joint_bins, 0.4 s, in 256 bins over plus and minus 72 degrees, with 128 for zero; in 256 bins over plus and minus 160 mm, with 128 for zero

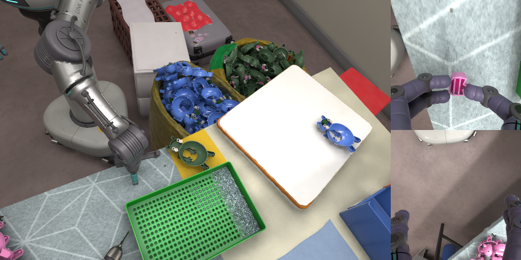R joints 144 -8 56 90 -28 -65 -25, 270 55 244, 0 0 -100, 0 100 0, 83, tips 0 -50 96, 8 49 97, -8 49 97. L joints 93 13 -55 62 69 -60 144, 345 431 32, 0 0 -100, 84 54 0, 10, tips 0 12 84, 8 -9 85, -8 -9 85. Torso joints 208. Camera 542 572 689, -50 -4 -86, -32 94 14

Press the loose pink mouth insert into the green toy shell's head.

128 128 128 128 128 128 128 255 128 128 128 128 128 128 128 128 128 139 132 117 152 134 124 145 23 128 128 128 128 128 128 128 128 128 127
